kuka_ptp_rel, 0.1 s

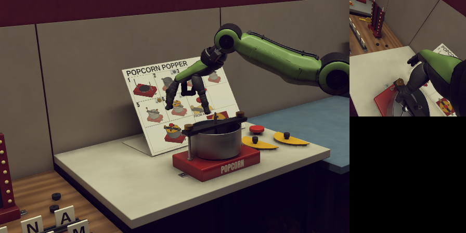R joints 57 13 58 -76 16, 744 -310 197, 6 3 -100, 92 -40 5, 96, tips 15 -11 123, 24 104 125, 6 104 125, -10 40 66. Torso joints 752. Base. Camera 696 897 528, 7 -96 -28, -100 -6 -5

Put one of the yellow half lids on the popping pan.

PTP_REL {A1 0.82, A2 0.26, A3 0.97, A4 -1.76, A5 -0.27}
GRIP(78.2)
SET_index({index_x -0.1, index_y -1.6, index_z 0.5})
SET_middle({middle_x 0.2, middle_y -1.4, middle_z 0.0})
